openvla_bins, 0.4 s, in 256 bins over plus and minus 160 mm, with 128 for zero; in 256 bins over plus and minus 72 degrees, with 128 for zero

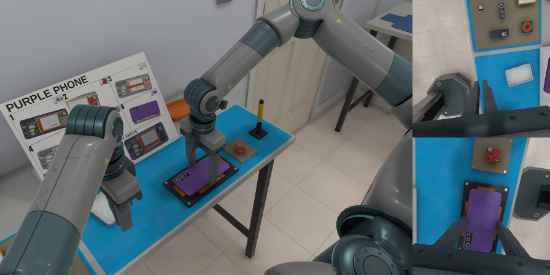R -13 99 904, -2 76 65, 69 48 -54, 79. L -176 179 662, 0 75 66, -70 -47 54, 9. Base. Camera 1545, 0 -75 -66

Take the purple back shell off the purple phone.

125 128 124 128 128 128 136 128 128 128 128 128 128 19 128 128 128
